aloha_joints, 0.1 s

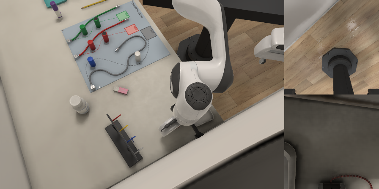R joints 11 66 3 57 -3 56 -34, 817 -194 10, 0 0 -100, 74 -67 0, 0. L joints 23 18 4 124 -2 39 29, 564 100 131, 0 0 -100, 0 -100 0, 80. Camera 1010 -285 743, -34 -10 -93, -22 98 -3
[0.399, 0.308, 0.077, 2.158, -0.037, 0.677, 0.502, 1.00, 0.187, 1.157, 0.051, 1.003, -0.060, 0.984, -0.589, 0.00]

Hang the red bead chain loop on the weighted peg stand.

[0.399, 0.308, 0.077, 2.158, -0.037, 0.677, 0.502, 1.00, 0.187, 1.157, 0.051, 1.004, -0.060, 0.984, -0.589, 0.08]
